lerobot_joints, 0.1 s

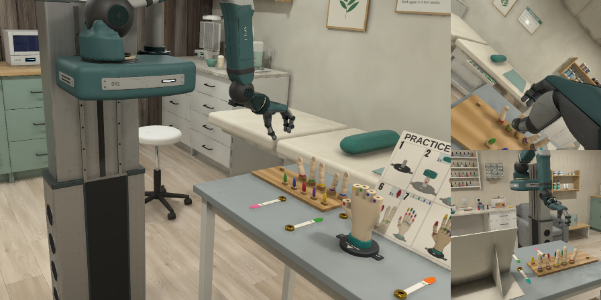R joints -90 60 113 -51 0, 47 577 194, 0 36 -93, 0 93 36, 40, tips 15 19 125, 21 74 126, 4 74 126. Torso joints 870. Base. Camera 1111 -397 587, -78 55 -31, 57 82 5
{"j1.pos": -89.8, "j2.pos": 59.5, "j3.pos": 112.8, "j4.pos": -50.6, "j5.pos": 0.0, "grip.pos": 41, "thumb_x.pos": 15.0, "thumb_y.pos": 19.0, "thumb_z.pos": 124.6, "index_x.pos": 21.3, "index_y.pos": 74.0, "index_z.pos": 125.5, "middle_x.pos": 4.1, "middle_y.pos": 73.6, "middle_z.pos": 125.6, "t1.pos": 870.2, "forward.pos": 0.0, "left.pos": 0.0, "turn_left.pos": 0.0}

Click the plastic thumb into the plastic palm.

{"j1.pos": -90.0, "j2.pos": 61.1, "j3.pos": 103.9, "j4.pos": -37.0, "j5.pos": 0.1, "grip.pos": 35, "thumb_x.pos": 14.9, "thumb_y.pos": 22.4, "thumb_z.pos": 124.1, "index_x.pos": 21.3, "index_y.pos": 71.2, "index_z.pos": 125.1, "middle_x.pos": 4.1, "middle_y.pos": 72.2, "middle_z.pos": 125.6, "t1.pos": 870.2, "forward.pos": 0.0, "left.pos": 0.0, "turn_left.pos": 0.0}
